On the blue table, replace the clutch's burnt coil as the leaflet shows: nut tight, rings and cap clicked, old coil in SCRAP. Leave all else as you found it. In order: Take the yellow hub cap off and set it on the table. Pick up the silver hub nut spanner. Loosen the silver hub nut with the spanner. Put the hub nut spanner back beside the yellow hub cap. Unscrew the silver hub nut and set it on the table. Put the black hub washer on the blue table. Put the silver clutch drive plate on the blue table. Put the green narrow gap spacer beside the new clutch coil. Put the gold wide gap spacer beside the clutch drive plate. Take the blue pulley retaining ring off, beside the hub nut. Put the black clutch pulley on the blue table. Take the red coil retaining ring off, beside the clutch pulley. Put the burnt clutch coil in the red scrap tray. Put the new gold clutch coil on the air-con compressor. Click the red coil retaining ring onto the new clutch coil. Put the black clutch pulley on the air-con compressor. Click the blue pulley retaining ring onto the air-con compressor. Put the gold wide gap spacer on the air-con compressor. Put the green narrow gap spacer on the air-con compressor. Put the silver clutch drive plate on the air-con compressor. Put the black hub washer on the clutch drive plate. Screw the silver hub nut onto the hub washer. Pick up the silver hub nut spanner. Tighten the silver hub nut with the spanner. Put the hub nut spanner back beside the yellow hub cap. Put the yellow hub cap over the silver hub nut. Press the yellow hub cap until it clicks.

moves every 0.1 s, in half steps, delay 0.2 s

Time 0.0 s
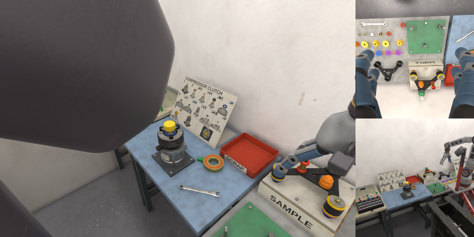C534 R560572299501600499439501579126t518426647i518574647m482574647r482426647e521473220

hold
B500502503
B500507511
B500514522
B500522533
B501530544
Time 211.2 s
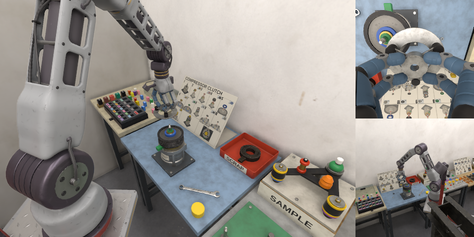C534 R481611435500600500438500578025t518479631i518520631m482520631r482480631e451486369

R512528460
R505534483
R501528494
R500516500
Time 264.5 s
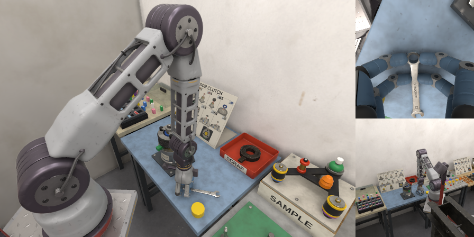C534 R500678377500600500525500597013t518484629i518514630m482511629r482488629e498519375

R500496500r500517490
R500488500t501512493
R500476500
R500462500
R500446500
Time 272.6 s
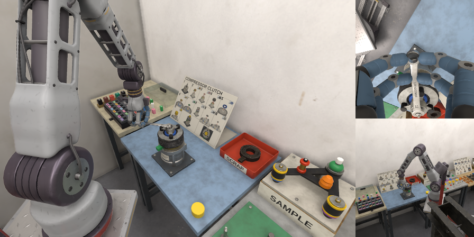C534 R452625429500600499530501595013t518484630i518513630m482510630r482488630e440486372

R519498536502532502500
R515500525502520502500
R510500512502508500500
hold
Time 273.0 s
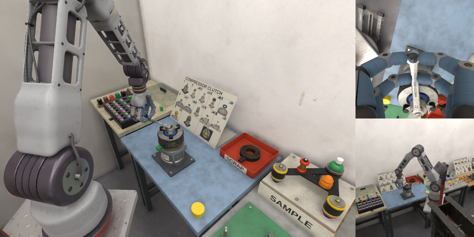C534 R455625437500600499551501586013t520483630i518513630m482510630r482488630e442489377

hold
hold
R506500509502506502500
R510500512502510502500
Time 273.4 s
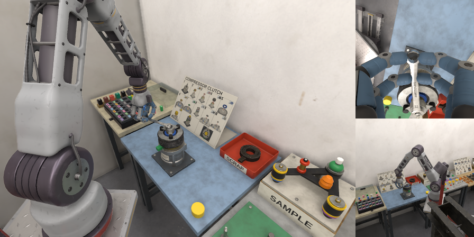C534 R456625437501600499552500585013t520483630i518513630m482510630r482488630e442490377

R511500514502512500500
R513500515502512500500
R513500517502512500500
R513500517502512500500
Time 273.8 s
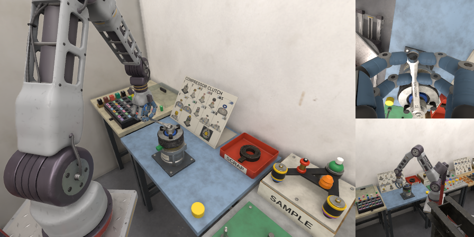C534 R456625438501600499557500582013t520483630i518513630m482510630r482488630e442490378

R513498515502512502500
R513498515502512502500
R513500515502512500500
R513500515502512500500
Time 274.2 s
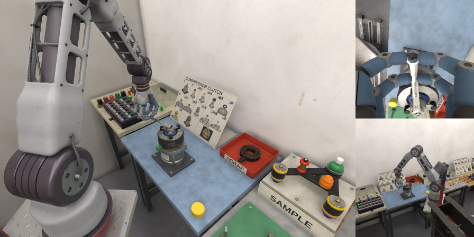C534 R458625441500600499563500578013t520483630i518513630m482510630r482488630e443491379

R515500515502512500500
R515500515502512500500
R514500513500512500500t499515489i501481485m501486492r501516492
R514498513502512502500
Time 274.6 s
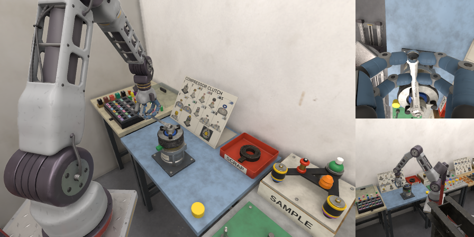C534 R460625443501600500569500573013t520483630i518513630m482510630r482488630e444492380

R516498513502510502500
R516498513502512500500i501481486m501486493r501516492
R516500513502512500500
R516500513502512500500
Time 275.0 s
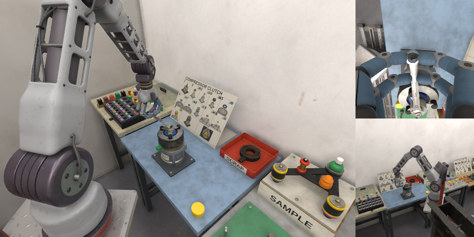C534 R461625444500600499573501568014t520483630i518512630m482510630r482488630e445493381

R518500514502512500500
R518500514502512500500i501481486m501486493r501516492
R518500514502512500500i501481486m501486493r501516492
R518500512502512502500i501481486m501486493r501516492
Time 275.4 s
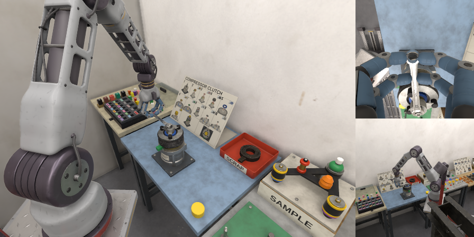C534 R463625446501600499578500562014t520482630i518512630m482510630r482488630e446494382

R518498512504512503500i501481486m501486493r501516492
R518498512502512500500i501481486m502486493r502516492
R516500511502512500500i501481486m502486493r502517492
R518500512502512500500i501481486m502486493r502517492
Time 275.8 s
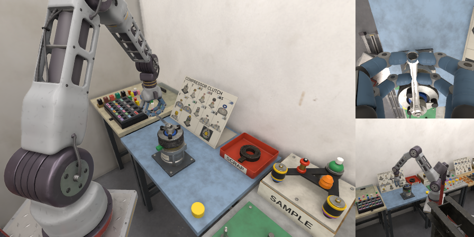C534 R465625447500600499583500556014t520482630i518512630m482510630r482487630e447495383

R518498512504512501500i502481486m502486493r502517492
R518500510504512501500i502482486m502486493r502517492
R520500510502512500500i502482486m502486493r502517492
R520500510502512500500i502482486m502486493r502517492
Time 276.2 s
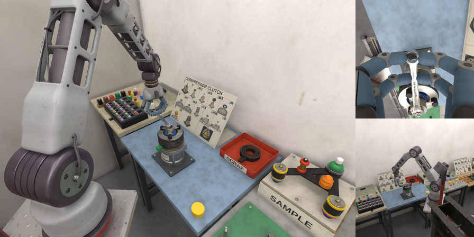C534 R467625449501600499587500550014t520482630i518512630m482510630r482487630e448495384

R520500510502512500500t498516489i502482486m502486493r502517492
R520500510504512501500i502482486m502486493r502517492
R520500510502512500500i502482486m502486492r502517491
R498500500500498500500t501516490i502482486m502487492r502517491
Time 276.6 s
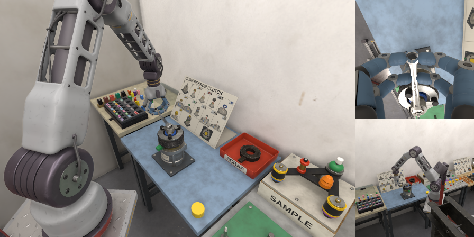C534 R469625450501600499590500543013t518482630i518512629m482510630r482487630e449496385

R494500497500492500500i502483487m502486493r502517492
Ri502482487m502486492r502517491
Ri502482486m502485491r502516491
Ri502481486m502485491r502516491
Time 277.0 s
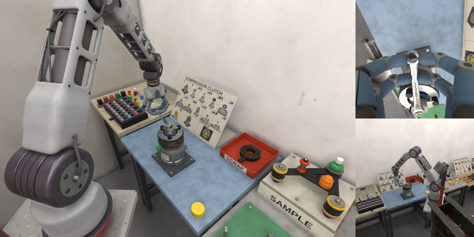C534 R469625450501600498590500544013t516483630i518512630m482510631r482488630e448496385

Ri502481486m502485491r502516491
R506500501i502481486m502485491r502516491
R509500504500504500500i501481486m502485491r502516491
R513500507500510500500i501481486m502485491r502516491
R515500507502512500500i501482486m502485491r502516491
R517500507502510500500i501482487m501485491r501516491
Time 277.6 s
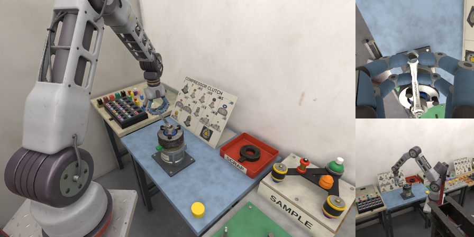C534 R469625450501600498591500542013t516483630i518512630m482510631r482488630e449497385

R518500510502510500500i501482487m501485491r501516491
R520500510500512500500i501483487m501485491r501516491
R518498510502512500500i501483487m501485491r501516491
R519500508502512500500i501483487m501485491r501516491
